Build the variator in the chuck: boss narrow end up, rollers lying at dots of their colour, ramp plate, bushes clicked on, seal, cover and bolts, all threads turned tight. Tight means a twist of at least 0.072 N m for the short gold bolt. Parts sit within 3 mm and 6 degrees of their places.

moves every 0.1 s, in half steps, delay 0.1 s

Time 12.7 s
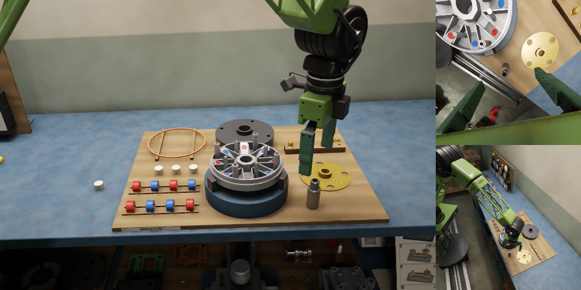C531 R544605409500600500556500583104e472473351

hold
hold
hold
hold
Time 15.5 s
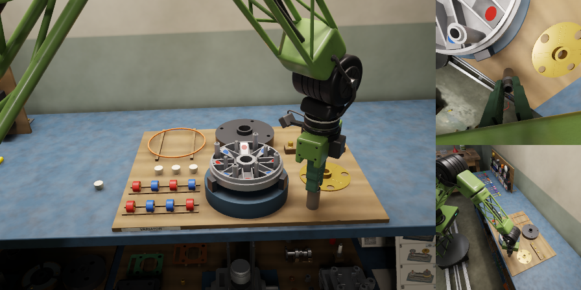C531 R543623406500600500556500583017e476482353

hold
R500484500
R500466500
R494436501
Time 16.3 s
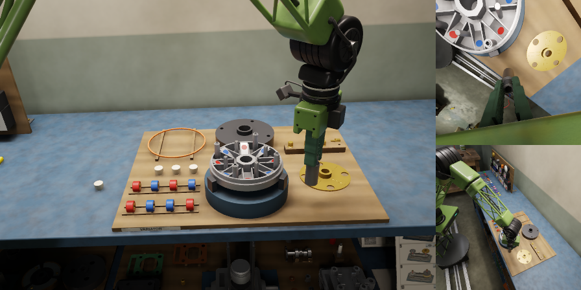C531 R540605408500600500556500583017e468474348

R430424529
R419442538
R413460539
R416488538
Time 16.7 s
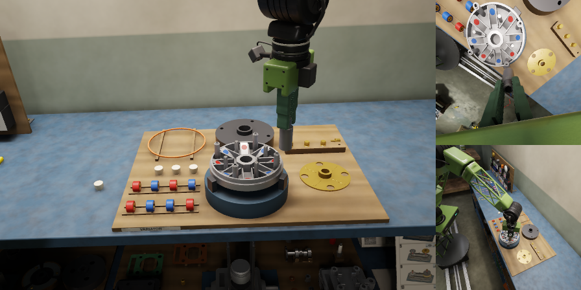C531 R526589414500600500556500583017e455465346

R425514532
R451544524
R475558511
R492552504
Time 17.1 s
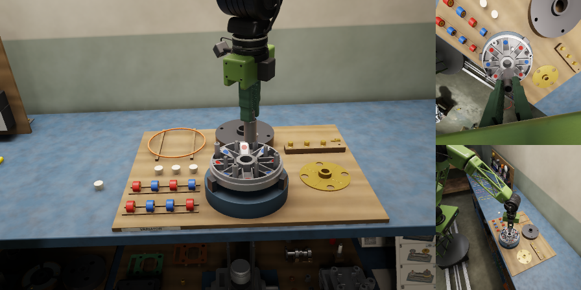C531 R510591421500600500556500583017e447463349

R497534500
R500514500
hold
hold
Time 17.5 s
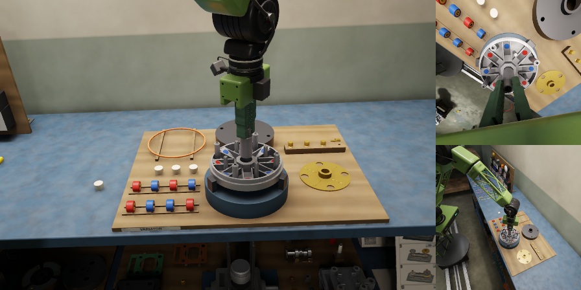C531 R509599421500600500556500583017e449466352

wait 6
R500502500
R498506499
R498510499
R498510499
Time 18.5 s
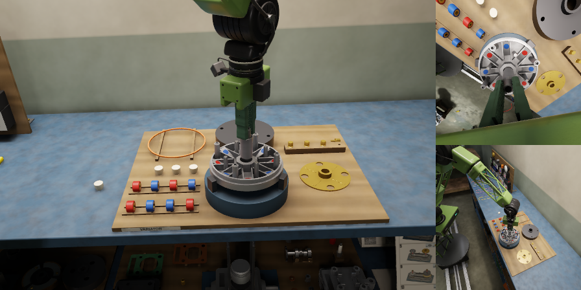C531 R509600421500600500556500583017e449466353

R501512498
R501512498
R500510500
R499510502
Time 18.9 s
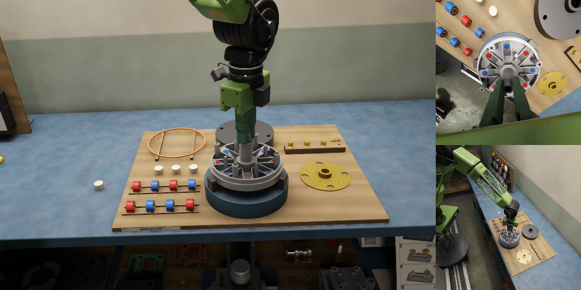C531 R509603421500600500556500583017e450467354

R500510500
R500512500
R500510500
R500510500
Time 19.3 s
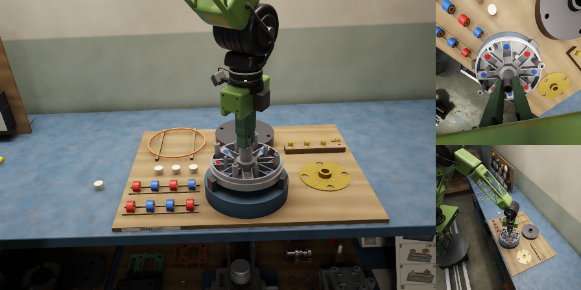C531 R509605421500600500556500583017e451468355

R500510500
R500510500
R500510500
R500510500
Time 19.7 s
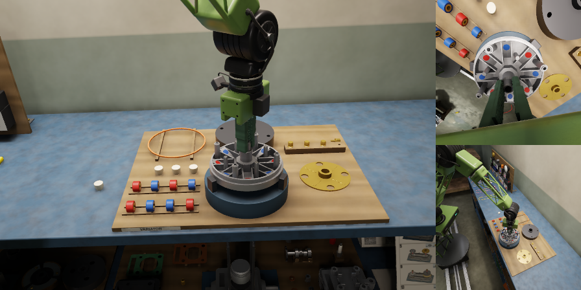C531 R509607421500600500556500583017e452469356

R500510500
R500510500
R498510499
R498510499
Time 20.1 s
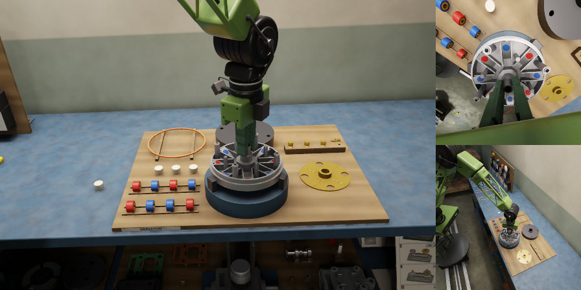C531 R509610421500600500556500583017e453470356

R500506500
hold
hold
R500500500500500500511
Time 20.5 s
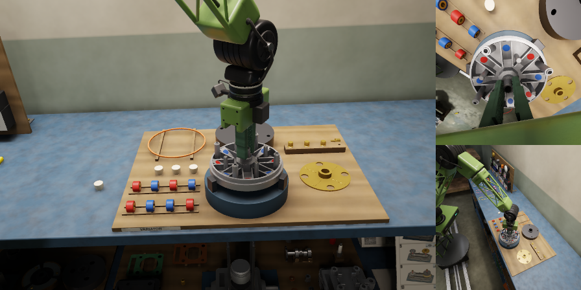C531 R509611421500600500556500583017e453470357

hold
hold
hold
R500498500
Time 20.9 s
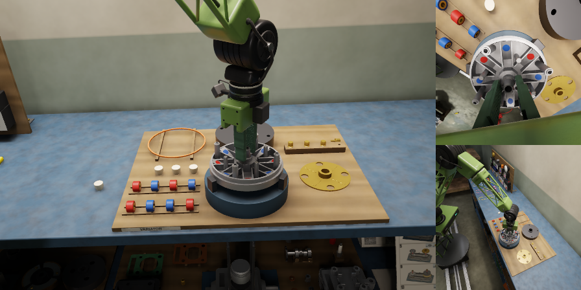C531 R509611421500600500556500583028e453470357

R500486500
R498472499500500500503
R490454500500496500500
R476446503500490500510
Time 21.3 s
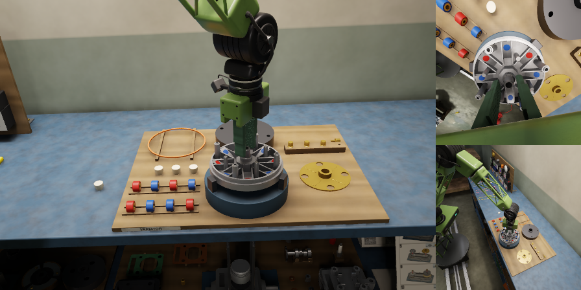C531 R509607421500600500556500583031e452469356

R449456506500482500500
R425476505500476500504
R408500508500472500500
R405518508500470500500
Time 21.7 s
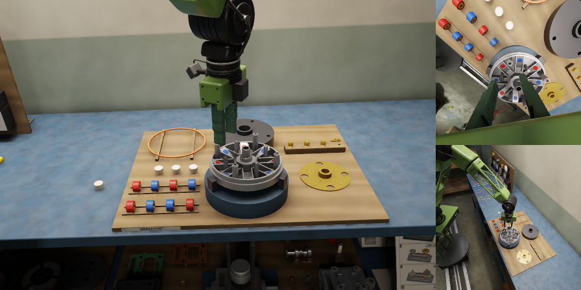C531 R497599422500600500543500590042e443463352

R407534510500468500500
R411546508499466502500
R422560506499468502500
R437572506502472501500
